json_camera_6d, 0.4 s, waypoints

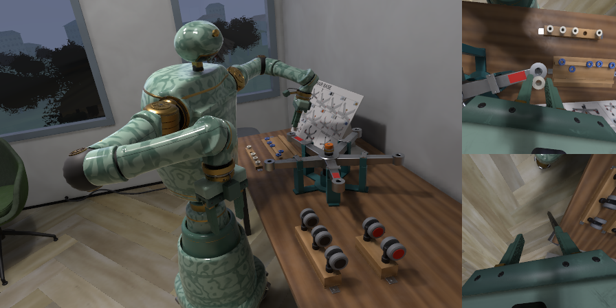R -8 153 727, 13 90 42, 76 -36 54, 63. L 296 -142 1474, -21 89 41, 1 -41 91, 25. Base. Camera 737, -13 -90 -41
{"right": {"position": [-0.008, 0.153, 0.727], "rotation": [-0.635, -0.248, 0.731, 0.761, -0.359, 0.540], "gripper": 0.063}, "left": {"position": [0.296, -0.142, 1.474], "rotation": [-0.979, -0.190, -0.079, 0.007, -0.414, 0.910], "gripper": 0.025}, "base": [0.000, 0.000, 0.000]}

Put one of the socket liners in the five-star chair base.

{"right": {"position": [-0.008, 0.153, 0.727], "rotation": [-0.635, -0.248, 0.731, 0.761, -0.359, 0.540], "gripper": 0.063}, "left": {"position": [0.287, -0.136, 1.475], "rotation": [-0.979, -0.190, -0.078, 0.008, -0.415, 0.910], "gripper": 0.000}, "base": [0.000, 0.000, 0.000]}
